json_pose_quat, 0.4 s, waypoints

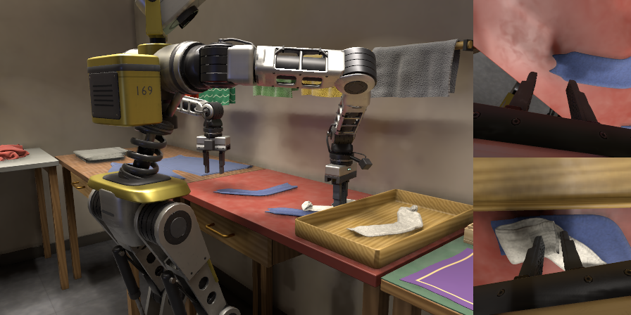R 422 -335 785, -1 0 -100, -100 -1 1, 25. L 333 108 842, 0 0 -100, 38 -92 0, 45. Base. Camera -580 -852 1130, 72 67 -18, 68 -73 -2
{"right": {"position": [0.422, -0.335, 0.785], "rotation": [0.002, 0.710, -0.704, -0.001], "gripper": 0.025}, "left": {"position": [0.333, 0.108, 0.842], "rotation": [0.000, 0.981, 0.195, 0.001], "gripper": 0.045}, "base": [0.000, 0.000, 0.000]}

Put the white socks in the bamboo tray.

{"right": {"position": [0.426, -0.335, 0.785], "rotation": [0.002, 0.711, -0.703, -0.001], "gripper": 0.016}}
